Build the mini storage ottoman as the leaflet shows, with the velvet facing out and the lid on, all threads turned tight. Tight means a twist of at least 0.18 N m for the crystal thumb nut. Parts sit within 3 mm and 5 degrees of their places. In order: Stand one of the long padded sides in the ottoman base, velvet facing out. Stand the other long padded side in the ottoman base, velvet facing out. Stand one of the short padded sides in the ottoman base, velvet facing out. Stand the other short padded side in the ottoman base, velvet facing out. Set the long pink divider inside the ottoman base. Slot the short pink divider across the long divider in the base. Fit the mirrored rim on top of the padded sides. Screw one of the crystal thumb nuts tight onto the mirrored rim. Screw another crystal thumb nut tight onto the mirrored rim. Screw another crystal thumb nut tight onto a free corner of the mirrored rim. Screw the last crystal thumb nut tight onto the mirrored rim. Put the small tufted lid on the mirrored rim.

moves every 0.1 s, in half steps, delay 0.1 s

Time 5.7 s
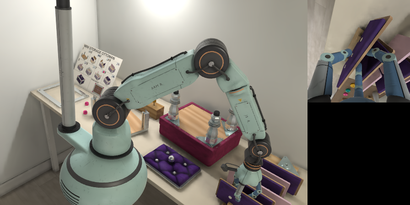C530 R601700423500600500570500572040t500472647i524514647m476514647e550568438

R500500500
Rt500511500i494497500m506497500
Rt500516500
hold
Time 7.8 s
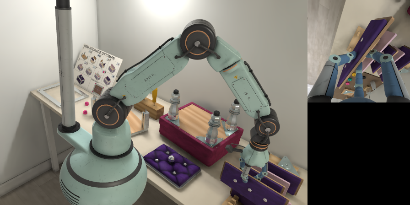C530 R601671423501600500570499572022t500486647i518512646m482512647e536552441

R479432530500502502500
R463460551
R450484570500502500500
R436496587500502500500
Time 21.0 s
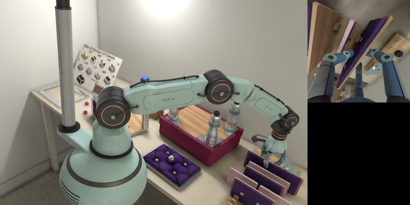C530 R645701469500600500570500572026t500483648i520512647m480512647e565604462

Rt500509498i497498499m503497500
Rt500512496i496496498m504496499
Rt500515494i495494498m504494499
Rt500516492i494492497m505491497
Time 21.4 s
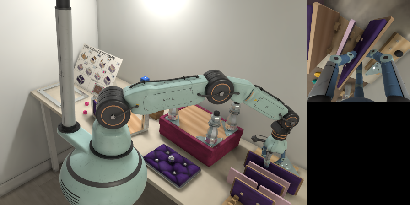C530 R645701469500600500570500572023t500487648i519513647m481513648e565604462

Rt500516491i494489496m505489496
Rt500516489i493487495m505486494
hold
hold
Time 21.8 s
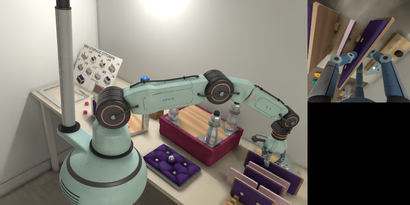C530 R645701469500600500570500572022t500487647i518512647m482512647e565604462

hold
R500474500
R500446500
R500416500
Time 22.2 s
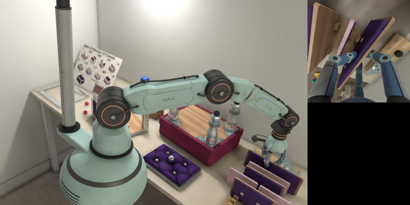C530 R646697470500600500570500572021t500486646i517512646m482512646e565600462

R500394500
R500380500
R498380500
R498386500
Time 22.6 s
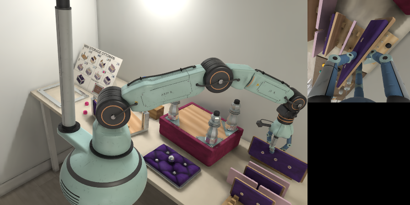C530 R646674470500600500570499572021t500486646i517512646m482512646e561588461

R496400502498498500500
R488414505498494500500
R473426506500488502500
R457434508500482502500
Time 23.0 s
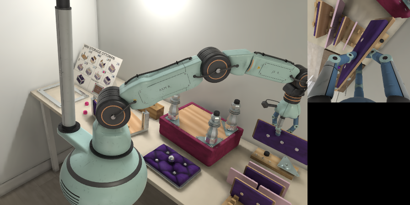C530 R643652470501600500567500574021t500486646i517512646m482512646e556578461

R445438511500478500500
R431436514500472500500
R420432517500468502500
R416430521500464502500
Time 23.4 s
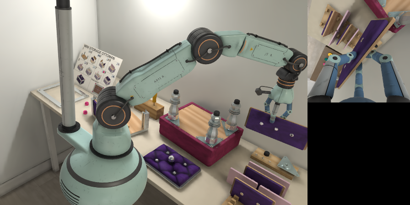C530 R630638473501600500552500585021t500486646i517512646m482511646e542560462

R416432525498462502500
R413436529498462502500
R415444533500460502500
R413448537500458502500
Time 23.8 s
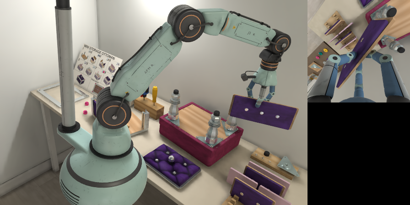C530 R611624479501600499525501597021t500486646i517512646m482511646e524545463

R414454541500458502500
R414458545500456502500
R413466549500456502500
R417476553500456502500
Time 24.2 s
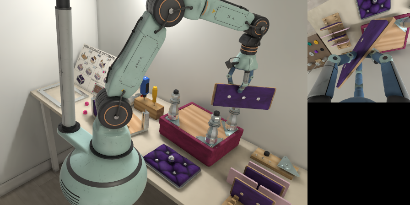C530 R592614488501600499493501600021t500486646i517512646m481511646e508537463

R419482557500456502500
R419488559500456502500
R417494559500454502500
R416498561500454502500
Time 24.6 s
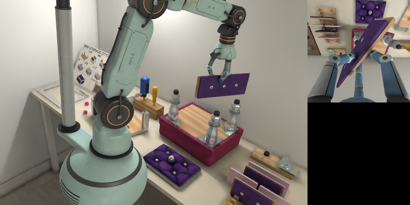C530 R574611501501600499460501592021t500486646i517512646m481511646e496533462

R418500561500454502500
R420500561502456502500
R420500563502456502500
R420500563500456502500
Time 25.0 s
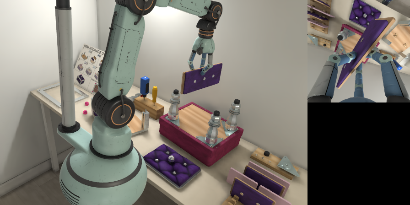C530 R556611515500600499431501572021t500486646i517512646m481511646e488531461

R420500563500454502500
R424502564502456502500
R424504566502456502500
R424508568500454502500
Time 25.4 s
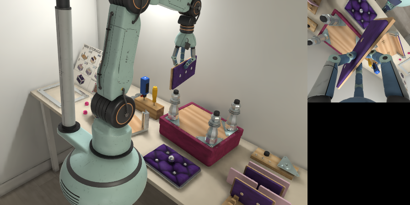C530 R538611529500600498410501544021t500486646i517512646m481511646e486531463

R426512568500456502500
R426518568502456502500
R428524568502456502500
R428530568502458504500
